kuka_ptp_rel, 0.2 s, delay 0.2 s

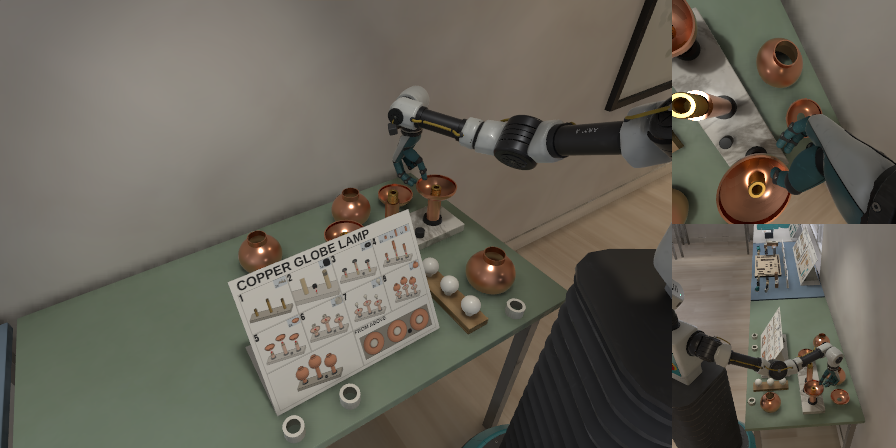R joints 37 49 47 37 -96 4, 362 -624 156, -52 35 -78, 64 -44 -63, 30, tips 15 24 124, 24 69 125, 6 69 125, -10 40 66, -21 39 59. Torso joints 421. Base. Camera 505 428 857, 7 -77 -64, -100 -6 -5

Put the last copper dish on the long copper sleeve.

PTP_REL {A1 0.26, A2 1.36, A3 2.42, A4 1.11, A5 -2.74, A6 2.29}
GRIP(24.7)
SET_index({index_x 0.0, index_y 1.0, index_z 0.0})
SET_middle({middle_x 0.0, middle_y 1.0, middle_z 0.0})
SET_little({little_x 0.8, little_y 0.1, little_z 0.0})
